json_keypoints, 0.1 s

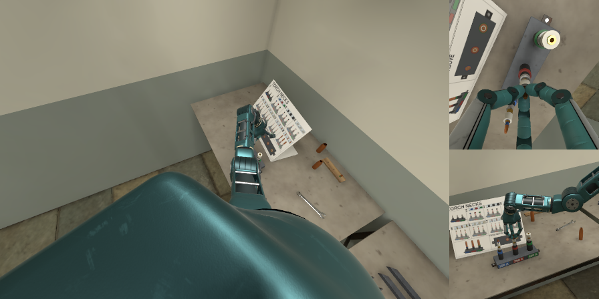R 518 332 154, 0 0 -100, -93 36 0, 4, tips 0 -8 152, 10 6 153, -10 6 152. Base. Camera 75 52 867, 34 40 -85, 76 -65 0
{"arm": {"points": [518.2, 332.3, 273.7, 529.4, 328.1, 153.7, 507.4, 336.7, 153.7], "thumb": [0.0, -8.2, 151.7], "index": [9.6, 5.5, 152.6], "middle": [-9.6, 5.6, 152.3]}, "base": [0.0, 0.0, 0.000]}

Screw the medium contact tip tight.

{"arm": {"points": [516.8, 333.0, 273.9, 528.7, 330.5, 153.9, 505.1, 335.7, 153.9], "thumb": [0.0, -9.1, 151.1], "index": [9.1, 4.7, 151.7], "middle": [-9.9, 5.6, 151.8]}}
